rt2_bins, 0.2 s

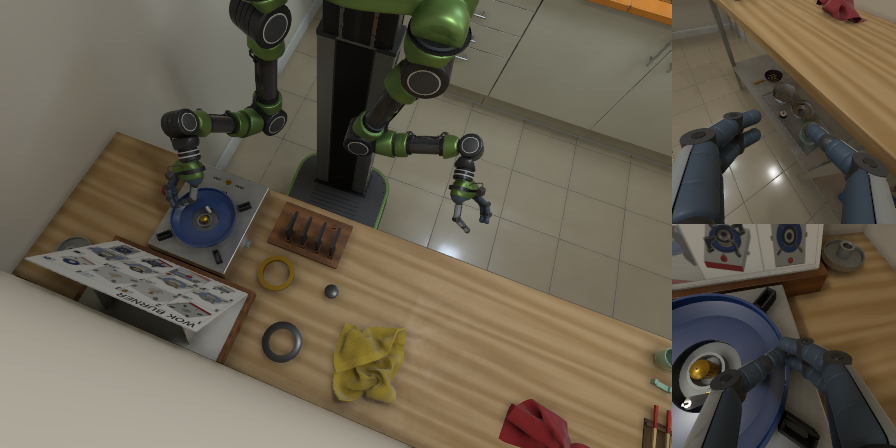R 512 -348 95, 64 -24 -73, -23 -97 11, 0, tips 0 -5 143, 12 3 145, -12 8 146. L 240 517 42, 53 63 -57, 76 -65 0, 50, tips 0 34 145, 12 -33 147, -12 -33 147. Base. Camera 869 221 1190, -38 -9 -92, -33 94 4

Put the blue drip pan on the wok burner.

0 128 128 125 128 128 128 255 128 128 128 128 128 128 128 127 127 128 128 128 128 128 128 154 128 128 128 128 128 128 128 128 128 128 128 128
